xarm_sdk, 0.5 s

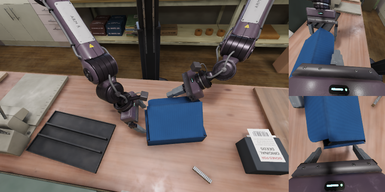R 595 -123 877, 4 43 -90, 99 -13 -2, 105. L 539 0 935, -10 -81 -58, -99 12 1, 0. Base. Camera 869 -117 1390, -60 2 -80, 12 99 -7
right.set_servo_cartesian([595.2, -123.4, 876.9, -178.8, -25.3, 82.1])
right.set_gripper_position(810)
left.set_servo_cartesian([539.1, 0.4, 935.4, 179.3, -54.2, -96.2])
left.set_gripper_position(0)
base.move(0.0, 0.0, 0.0)

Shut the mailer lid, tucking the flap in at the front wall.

right.set_servo_cartesian([631.5, -122.7, 882.7, -178.2, -28.9, 88.7])
right.set_gripper_position(850)
left.set_servo_cartesian([537.6, -1.0, 949.2, 153.2, -50.2, -73.7])
left.set_gripper_position(2)
base.move(0.1, 0.0, 0.0)
